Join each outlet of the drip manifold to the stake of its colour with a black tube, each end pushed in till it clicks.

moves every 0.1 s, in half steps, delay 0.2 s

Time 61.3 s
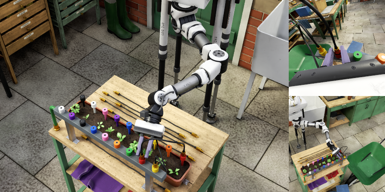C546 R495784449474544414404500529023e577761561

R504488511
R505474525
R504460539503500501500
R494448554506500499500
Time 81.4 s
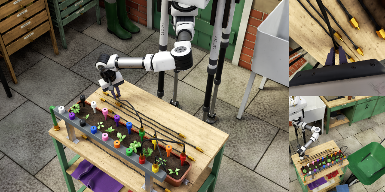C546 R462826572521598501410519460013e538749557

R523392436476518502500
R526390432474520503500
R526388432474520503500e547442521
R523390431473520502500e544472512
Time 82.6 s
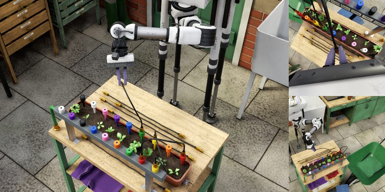C546 R475767527504586449400500493013e563729565

R514476372472520504500e525538491
R512488368472518504500e521532493
R512496368472520504500e518534492
R509498368472520504500
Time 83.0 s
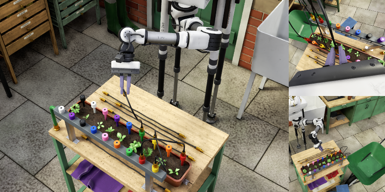C546 R478760502494575434400498506013e568736563

R509506370475520505500
R506518379475520505500
R502546400475518505500
R496572421475518505500e513558490
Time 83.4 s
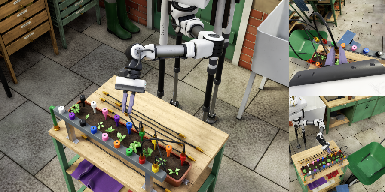C546 R481760476483563424402498520013e569744561

R493576444480514505500e509550492
R494562462486512504500e506540494
R494536482e500524496
Re503506501
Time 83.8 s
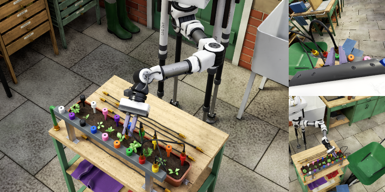C546 R481772461473550418405499531013e571754560

R498502501498500501500
hold
hold
hold
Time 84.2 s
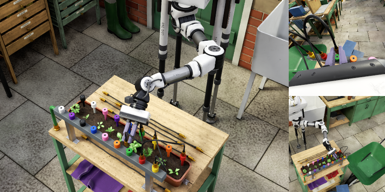C546 R480775459471548417406500533013e572755560

hold
R509514504
R517526506498500501500
R514528501
R506522494
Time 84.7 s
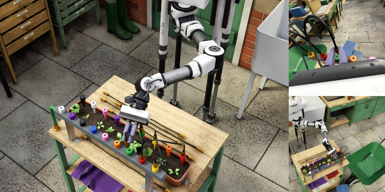C546 R481776460471548417406500533013e574756560

R498516492
R499514494
R499510494
R498512497
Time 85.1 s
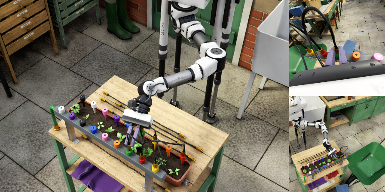C546 R482781459471547417406500533013e574758560

R498520497503500501500
R499526498504500500500
R499526498
hold
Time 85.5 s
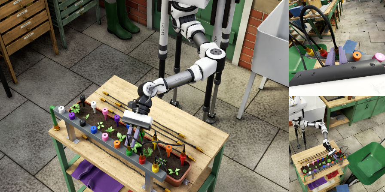C546 R483782459470547417406499533013e574759560

R499522498506500499500
hold
hold
hold
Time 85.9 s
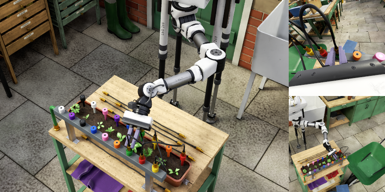C546 R483782459470547417406499533013e574760560

R498528497508500498500
R498534497
R498538497508500498500
R499540498
R498542497510500497500
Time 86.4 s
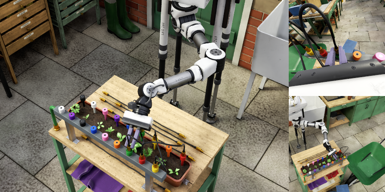C546 R483782459470547417406499533013e573760560

R498544497
R498546497
hold
R498546497511500496500
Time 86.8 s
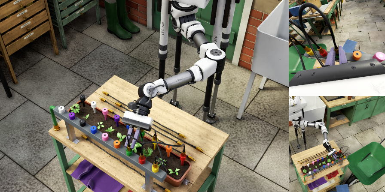C546 R482783459470547417406499533013e573760560

hold
hold
R498542497
hold
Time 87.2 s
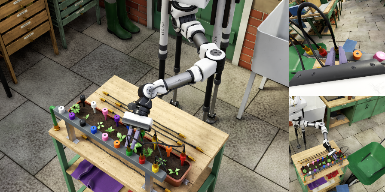C546 R482783459470547417406499533013e573760559

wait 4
R498540497
R499530498508500498500
R499520498504500500500
R499512498503500501500
R499506498500500500500
hold
hold
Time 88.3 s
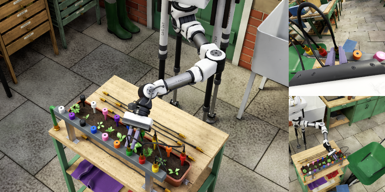C546 R482783459470547417406499533013e574761560

R499504498500500500510
hold
hold
hold
R501500502
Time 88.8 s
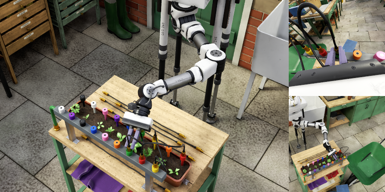C546 R482784459470547417406499533020e574761560

R503492510
R506482518
R505468529e516474507
R502456543502500499500
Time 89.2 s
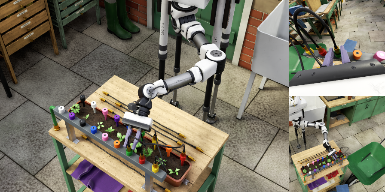C546 R483783460470547417406499533023e575760560

R487444558505500497500
R471438570511500496500
R471434581518500492500
R486436591526500490500
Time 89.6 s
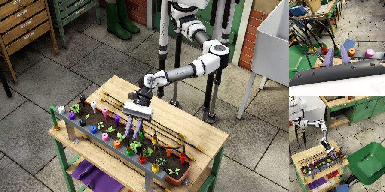C546 R482773469471549418406499533023e577751562

R512444597533504486500
R534454596538508485500
R556474585538518483500
R571492572540526482500
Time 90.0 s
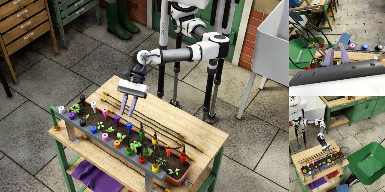C546 R481761488474566429406500535023e578739565

R582504562539534480500
R584508558536538479500
R584516551534542478500
R585524539532544475500
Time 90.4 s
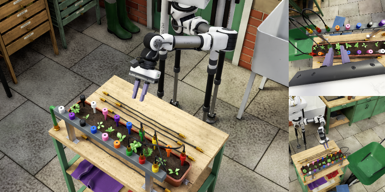C546 R495759502473585454414501552023e587738570

R584540514530544471500
R582556494526546469500
R582566483525550467500
R585570479522552466500
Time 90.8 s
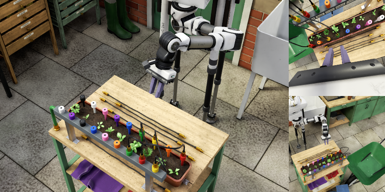C546 R511764509479596481434501575023e591741571

R585570479517552465500e492504493
R585570479514552464500e492492498
R585566479509554463500e498494501
R584568477507554464500e502506499
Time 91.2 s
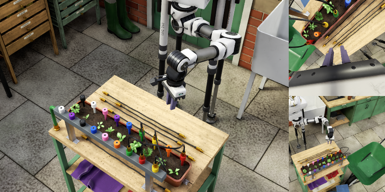C546 R528778505499600499465501594023e589742569

R580568479503554466500
R579570480500554468500
R565574481496554470500
R554582481493554472500
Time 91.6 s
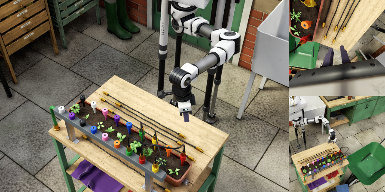C546 R545792501523597499503500600023e591744570

R537594481491558475500
R530598480490558478500
R519586485492548482500
R515564489492536486500
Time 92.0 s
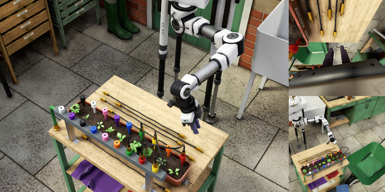C546 R555810497538591483541500591023e596749572

R506534494496520493500
hold
hold
hold
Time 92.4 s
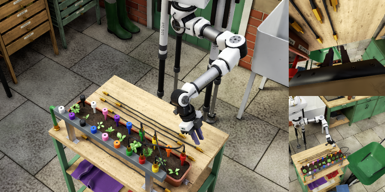C546 R558821495540587471560499580023e598751573

hold
R501514502
R501528502498500501500
R499546503
R498554501498498501500
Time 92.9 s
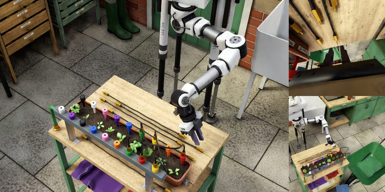C546 R558823495540587471560500580023e599753573

R498554501
R498542501
R498526501
R498516501
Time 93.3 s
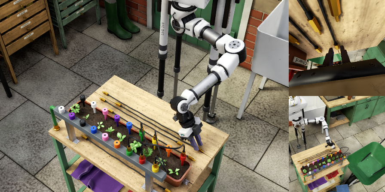C546 R558833495540587470559500581023e598758572

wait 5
R500502500500500500477
hold
hold
hold
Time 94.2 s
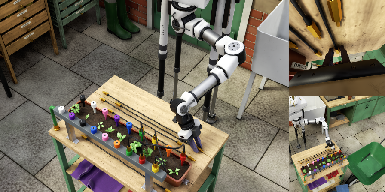C546 R557835495540587470559500581023e598759572

hold
hold
hold
hold
R500490500
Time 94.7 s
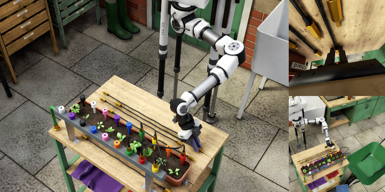C546 R557835495540587470559500581014e598759572

R500474500
R498454501499496505500e509486508
R494442501501492513500
R486436504503484529500
R475434505502478540500
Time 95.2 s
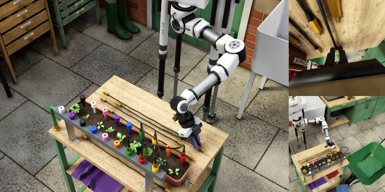C546 R557829496538588470558502581014e600756573

R470434508501472550500
R467434507503470554500
R469434506504470555500
R468434505502470556500
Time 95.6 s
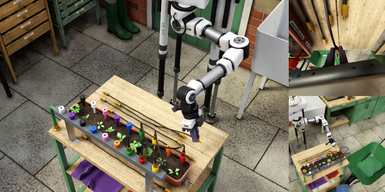C546 R552816497516596476541516590014e605756578

R466434501501470555500
R463438496501470555500
R456450484503472554500
R452464472503472554500
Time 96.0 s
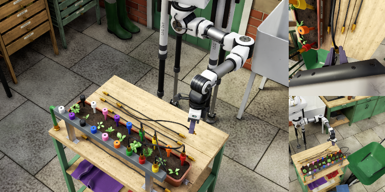C546 R545802497483596478513525596014e610760582

R445472465501472555500
R445474460501470555500
R447474459501472555500
R448476458501472555500
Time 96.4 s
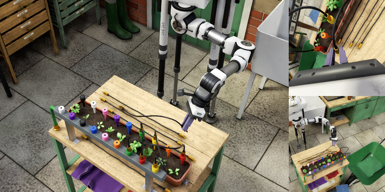C546 R535795492454584473484523596014e610769581

R452484456501470555500
R454496457502472552500
R466508464502476543500
R478514474500482532500
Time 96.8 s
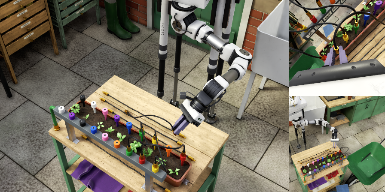C546 R525791483432563462458510590014e607782581

R491510484499490519500
R497504495
hold
hold
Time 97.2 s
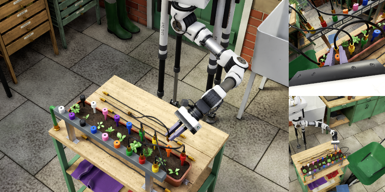C546 R520794478426549455448500585014e606789581

hold
hold
hold
hold
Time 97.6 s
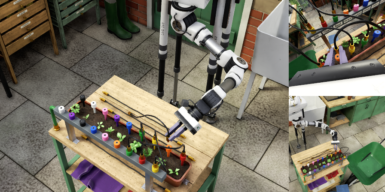C546 R520794478426549455448501586014e606789582

R510514497
R518526494
R512528493503500501500
R500520493
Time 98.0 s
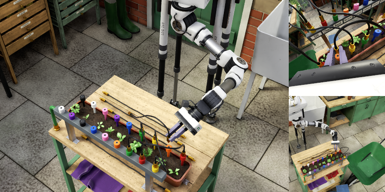C546 R522796478426549455448501586014e606791582

R494516494
R495512496
R496510498
R496510498
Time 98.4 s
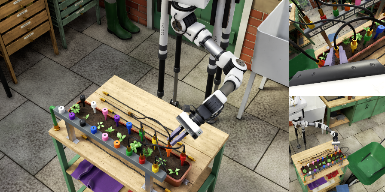C546 R522800477426550455448500586014e605792582

R499516498501500497500
R499522498
R500522500
R499520498502500496500
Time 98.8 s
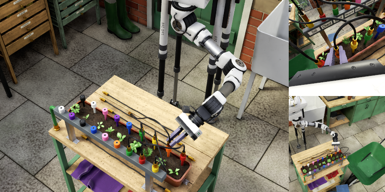C546 R521801477426549455448500586014e605793582

hold
hold
hold
R499524498504500495500
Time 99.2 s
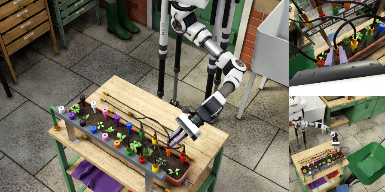C546 R521801477426550455448500586014e605793582

R499532498506500494500
R499536498
R499538498
hold
R499538498507500492500
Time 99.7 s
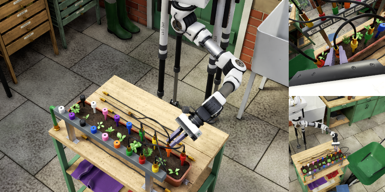C546 R521802477426549455448501586014e605794582

R499540498
hold
R498542497
hold
hold
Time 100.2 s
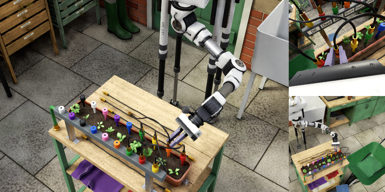C546 R521802477426549454448501586015e605794582

R498544497
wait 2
R498544497508500491500
hold
R498546497
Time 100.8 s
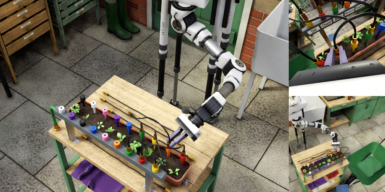C546 R521802477426549454448501586014e605794582

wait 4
R498544497
R499534498508500493500
R501524497505500497500
R501516497503500498500
R501510497502500499500
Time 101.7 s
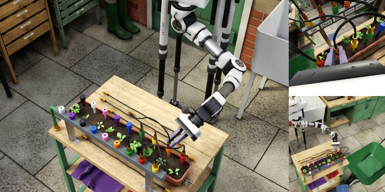C546 R521802477426549454448501585014e605794582

R501510497502500499500
hold
hold
R499522498504500495500
R499532498506498490500
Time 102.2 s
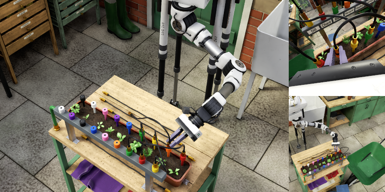C546 R521802477425549455448500586014e605794582

R498536497509490488500
R498538497510484490500
R499538498508488493500
R499538498504498495500
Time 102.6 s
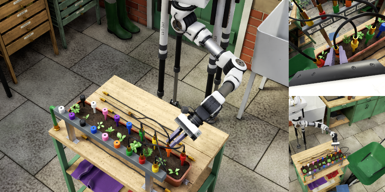C546 R521802477429551451443501582014e606792582

R499538498503512498500
R499540498505522497500
R498540497506524494500
R498540497507518489500
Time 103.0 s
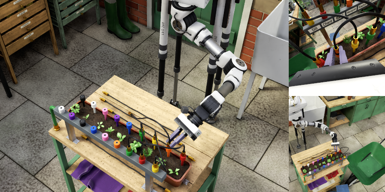C546 R521803477426549454448501585014e605794582

R498540497509506488500
R498540497509494488500
R499540498507484492500
R499540498504478495500
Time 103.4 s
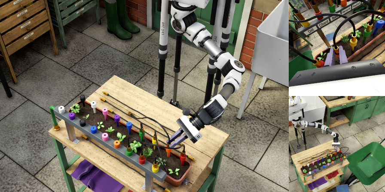C546 R521803477424551459453500588014e603793580

R499540498503480498500
R499538498503486498500
R499538498505500493500
R499538498507512489500
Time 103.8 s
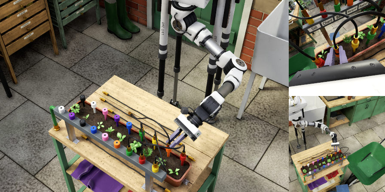C546 R521804477429549449442500581014e606794584

R499538498509522488500
R499538498509524488500
R499538498506518490500
R499538498503510494500
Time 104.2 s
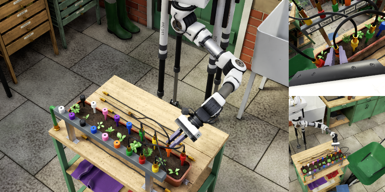C546 R521804477425551458451500587014e604793581

R499536498502496496500
R499534498502488496500
R500526500502488496500
R500514500
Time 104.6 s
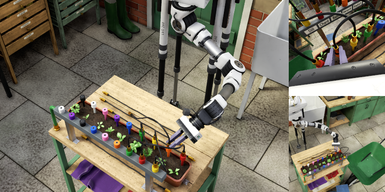C546 R521804477424549457450500587014e604794582

R500506500502500496500
R502500499502500499500
R503500501500500500500
hold
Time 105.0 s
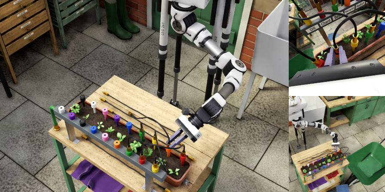C546 R521804477426550455448500586014e605794582

hold
R502500499500500500511
hold
hold
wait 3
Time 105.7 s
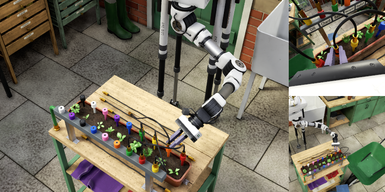C546 R522804477426549455448500586025e605794582

R503496505
R511486507
R519472517502498499500
R525458527502496496500
